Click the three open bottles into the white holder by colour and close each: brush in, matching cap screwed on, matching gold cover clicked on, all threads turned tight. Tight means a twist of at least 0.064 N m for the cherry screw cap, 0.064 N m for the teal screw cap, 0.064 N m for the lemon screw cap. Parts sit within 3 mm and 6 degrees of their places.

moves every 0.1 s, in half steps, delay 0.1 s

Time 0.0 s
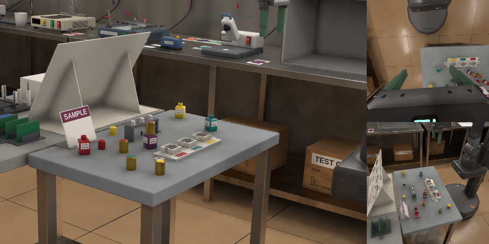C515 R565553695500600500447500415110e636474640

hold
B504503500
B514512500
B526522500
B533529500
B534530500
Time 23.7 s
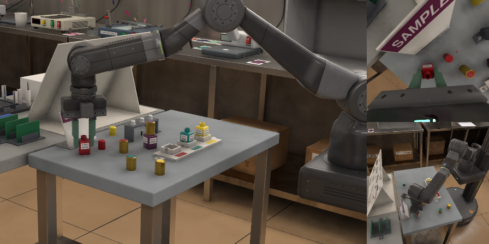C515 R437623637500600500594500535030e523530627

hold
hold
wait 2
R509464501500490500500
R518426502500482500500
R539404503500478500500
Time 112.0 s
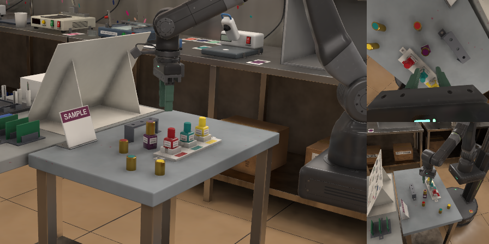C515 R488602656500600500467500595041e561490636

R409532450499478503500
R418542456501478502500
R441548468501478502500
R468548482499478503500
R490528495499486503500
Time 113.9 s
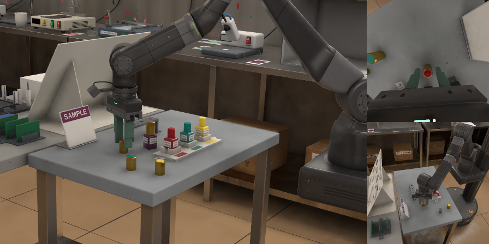C515 R463624643500600500443500582041e537510630

hold
hold
hold
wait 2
R506468500500492500500
R513436500500484500500
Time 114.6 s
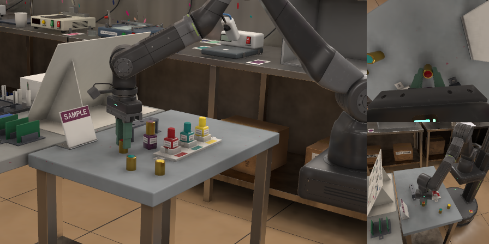C515 R463625643500600500443500582024e537511630

R531416497500482500500
R548414497500482500500
R567424497500482500500
R583442495499482498500
R596464494499482498500
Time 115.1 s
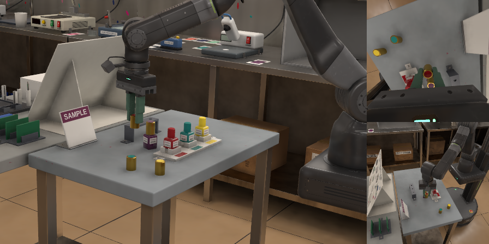C515 R473605642499600500431499572024e551497630

R598482494500482500500
R579504494500482500500
R554518497499482498500
R527516499
R511504500
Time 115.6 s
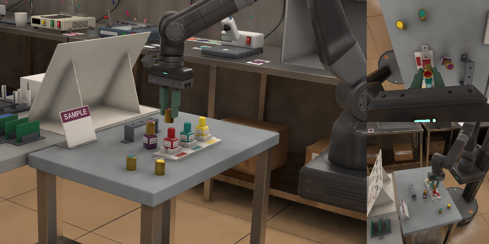C515 R494603641500600500419500559024e566487630

hold
hold
R501508502
R502518499
R502528499
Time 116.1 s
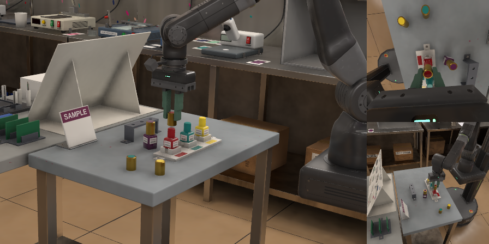C515 R495605641500600500419501558024e566487630

R503534501501498502500
R503532501
R503520501
R503508501
hold
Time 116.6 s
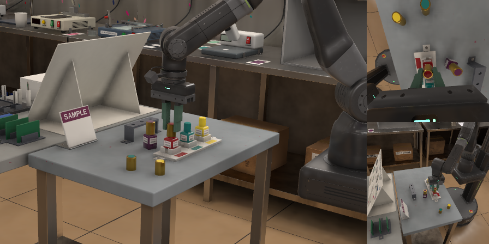C515 R495612641500600500418500557024e562489630

hold
R503498501500500500510
R503498501500500500509
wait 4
R502496499
R502480499
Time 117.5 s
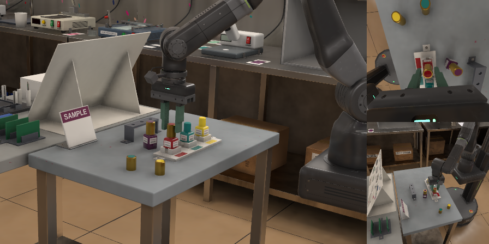C515 R495612641500600500418500558033e562490630

R502464499
R502468499
R503484501
hold
hold
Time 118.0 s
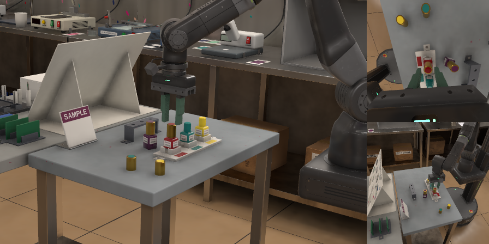C515 R495606641500600500418500557033e565488630

R502498499500500500480
hold
hold
hold
R503500501
R503506501
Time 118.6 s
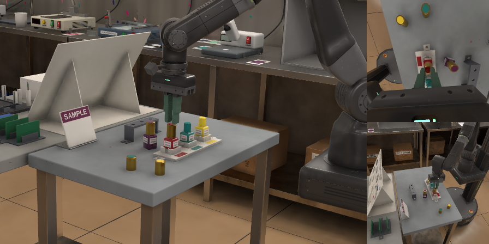C515 R495606641500600500418500557013e565488630

R503512501
R503516501
R502518499
R502524499
R503530501
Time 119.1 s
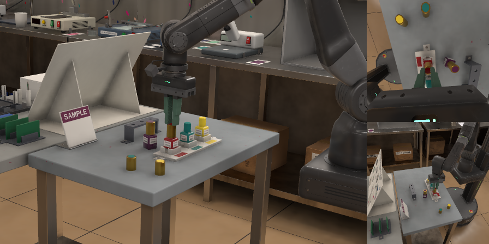C515 R495608641499600500418499557013e564488630

hold
R503530501
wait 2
R503516501
R503504501
R503496501
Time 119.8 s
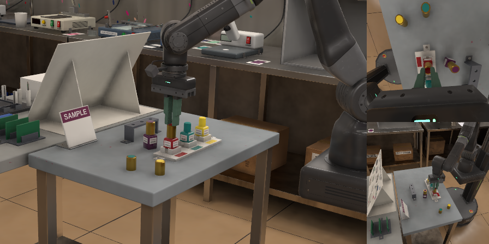C515 R495608641499600500418500557013e564488630

R503490501500502500530
hold
hold
hold
hold
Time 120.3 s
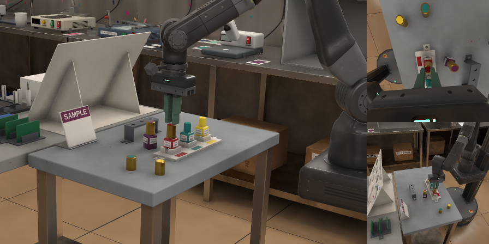C515 R495607641500600500419500558013e565488630

hold
R502502499
R502522499
R503544501
R503552501
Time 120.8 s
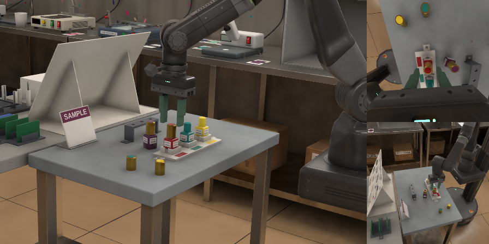C515 R495609641500600500419500558043e563488630

R503550501
R502540499
R502526499500500500460
R503512501500500500460
R503504501501500502460
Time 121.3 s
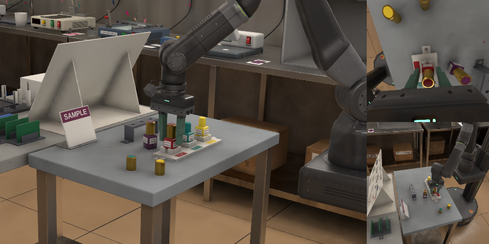C515 R495621641500600500419500558043e556493629

R503500501501500502460
R502498499500498500490
R502498499500498500490
R502498499500498500490
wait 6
R503496501
hold
hold
R502494499
hold
hold
R502496499
R502496499500498500512
R502498499
hold
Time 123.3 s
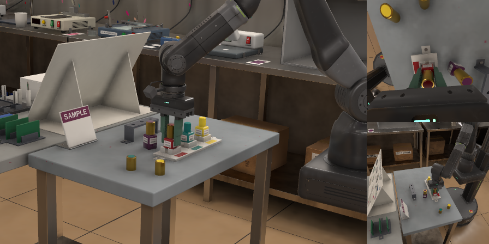C515 R495621641500600500419500558029e556493629

hold
hold
R503500501
hold
hold
hold
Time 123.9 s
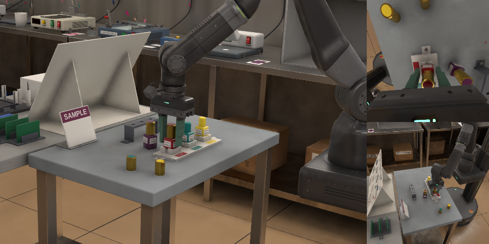C515 R495621641500600500418500558041e556493629

R503462501
R502424499
R500396496
R493394486
R464422456
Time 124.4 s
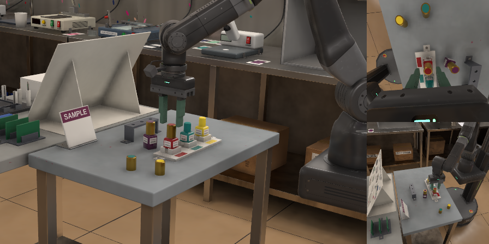C515 R494605640500600500418500558041e564488630

R440462424
R426500408
R426522408
R433548416
R444566429
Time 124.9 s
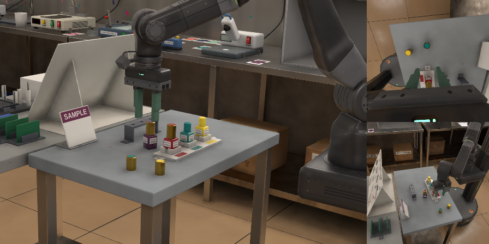C515 R477601619501600501418500558041e558492621

R464572454
R484564478
R497536492
R502510499
hold
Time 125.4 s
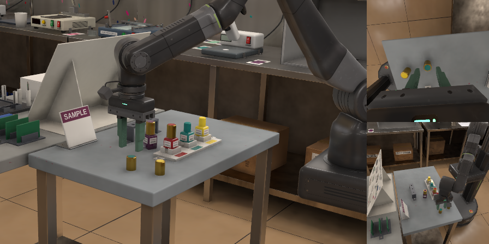C515 R470615610501600500418500558041e546503614

hold
R503522501
R504542500
R504544500
R503532501501500502460
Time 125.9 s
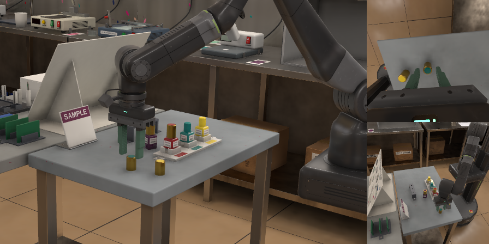C515 R471621610500600500418500558041e544505614

R503516501
R502504499
R502500499
hold
R503500501
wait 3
R506464504
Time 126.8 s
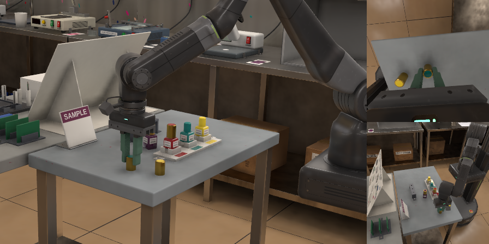C515 R471625610500600501418499558024e543507613

R514426514
R531408538498500501500
R551414562
R564430581
R571448589
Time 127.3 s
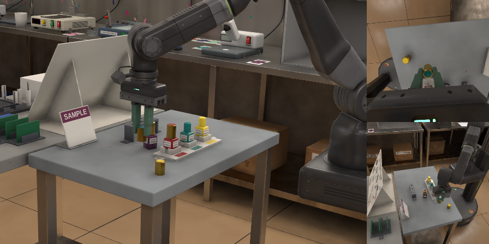C515 R478606620499600500418500558024e553496619

R576468596
R579480599
R579490599
R578500595
R563514577
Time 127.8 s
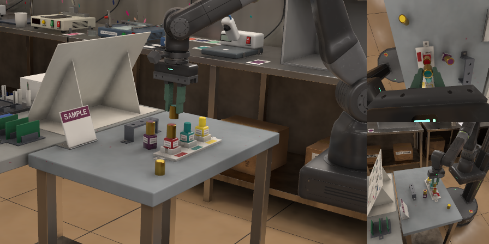C515 R498600646499600499418500558024e569485632

R543522554
R523516528
hold
hold
hold
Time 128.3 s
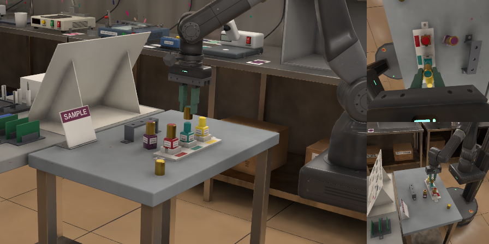C515 R506603656500600500418500558024e573483637

hold
R503500501
R503504501
R503510501
R502522499
R502534499
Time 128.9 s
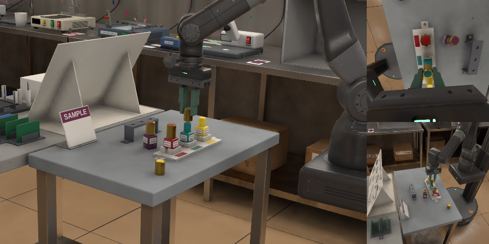C515 R506605656500600500418500558024e572484637

R500534500
R502526499
R503514501
hold
hold
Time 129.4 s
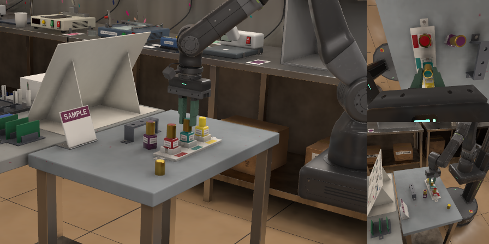C515 R506612656500600500418500558024e567486637

R502500499
hold
R502500499500500500510
R502500499500500500509
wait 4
R503488501
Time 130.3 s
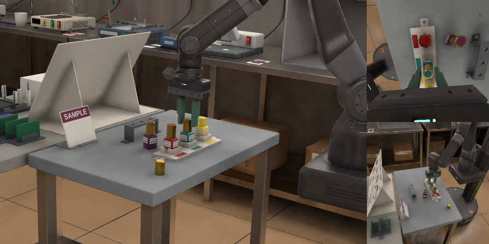C515 R506612656500600500418500558033e567486637

R503470501
R500466500
R502478499
R502492499
hold
